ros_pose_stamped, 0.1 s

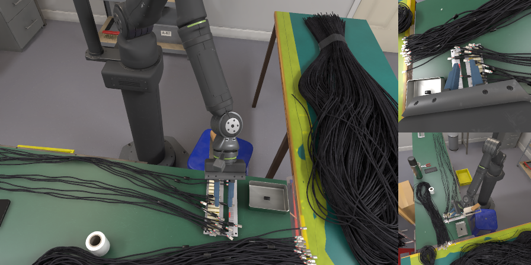R 400 -567 66, 8 -67 -73, -99 -10 -2, 25. Camera 338 -905 793, -4 62 -78, 99 11 4
pose: {position: {x: 0.4002, y: -0.5667, z: 0.0658}, orientation: {x: 0.688, y: -0.628, z: 0.277, w: 0.236}}
gripper: {position: 0.0255}

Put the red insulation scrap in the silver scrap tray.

pose: {position: {x: 0.4220, y: -0.5787, z: 0.0505}, orientation: {x: 0.672, y: -0.636, z: 0.277, w: 0.259}}
